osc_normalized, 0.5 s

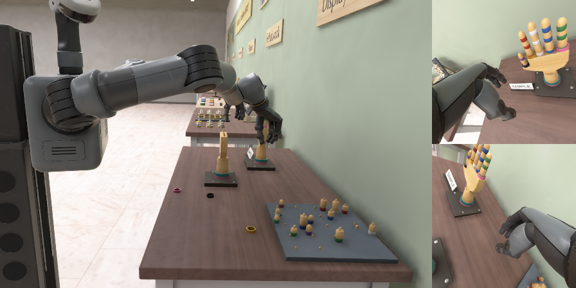R 679 57 915, -1 1 -100, 94 35 0, 22, tips 17 27 123, 25 66 125, 6 66 124, -13 40 66. L 661 395 944, 0 -1 -100, -93 -38 0, 65, tips 17 -6 123, 27 -87 124, 6 -87 125, -16 -88 121. Base. Camera 223 -974 1156, 24 94 -23, 97 -24 3

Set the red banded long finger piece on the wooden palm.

[0.290, -0.615, -0.234, -0.002, -0.008, 0.220, 0.53, 0.000, 0.000, 0.000, 0.000, 0.000, 0.000, 0.000, 0.000, 0.000, 0.000, 0.000, 0.000, 0.000, 0.000, 0.000, 0.000, 0.000, 0.000, -0.34, 0.000, 0.000, 0.000, 0.000, 0.000, 0.000, 0.000, 0.000, 0.000, 0.000, 0.000, 0.000, 0.000, 0.000, 0.000]
